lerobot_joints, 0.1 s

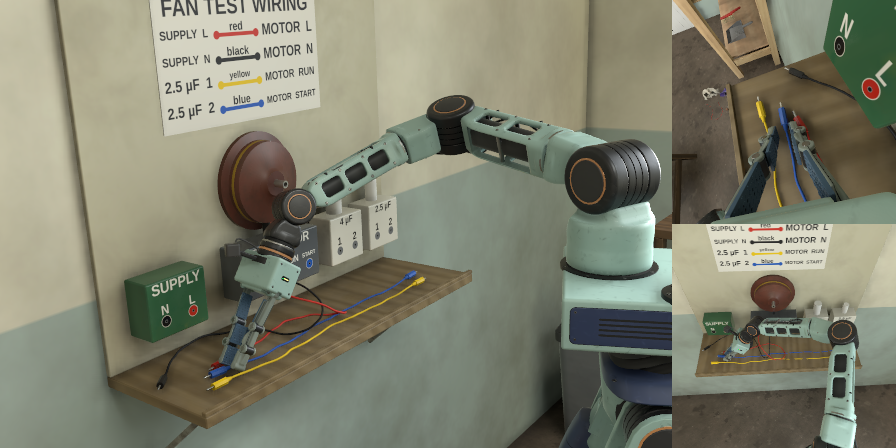R joints 45 80 70 93 -65 38 -26, 641 119 25, 27 50 -83, 88 -48 0, 21. Torso joints 405. Camera 96 1273 588, 28 -92 -26, -96 -28 -5
{"j1.pos": 44.7, "j2.pos": 80.1, "j3.pos": 70.2, "j4.pos": 92.6, "j5.pos": -64.9, "j6.pos": 37.8, "j7.pos": -26.4, "grip.pos": 15, "t1.pos": 404.8}

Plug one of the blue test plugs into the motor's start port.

{"j1.pos": 44.3, "j2.pos": 80.6, "j3.pos": 70.4, "j4.pos": 91.2, "j5.pos": -64.4, "j6.pos": 38.5, "j7.pos": -27.4, "grip.pos": 15, "t1.pos": 404.8}
